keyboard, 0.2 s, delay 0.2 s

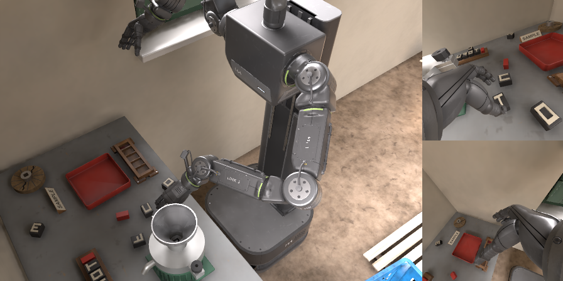R -245 712 1012, -36 75 -55, -60 26 76, 81, tips 13 -10 103, 18 89 104, 3 90 105, -11 90 102, -24 88 86. L -145 1103 744, -29 91 29, 71 0 70, 57, tips 13 -5 105, 20 -74 105, 5 -74 105, -9 -34 56, -18 -33 50. Base. Camera 1170, 0 74 67, 100 0 0

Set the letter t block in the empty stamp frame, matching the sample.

L> f15 w1 e1 l1 x7 thumb 0 -4 0 index 0 4 0 middle 0 5 0
